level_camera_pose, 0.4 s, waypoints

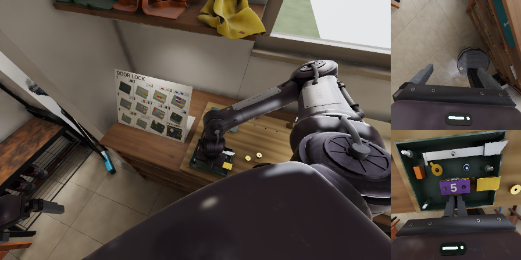R 64 647 244, 0 100 0, 94 0 -34, 7. L -408 433 13, 0 100 0, 86 0 50, 110. Base. Head -30 56. Camera 697, 0 83 56, 100 0 0
R516662311500600500594500466007 L398608253500600500586500550110 B500500500 E500500

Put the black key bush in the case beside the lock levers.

R516665311500600500594500466008
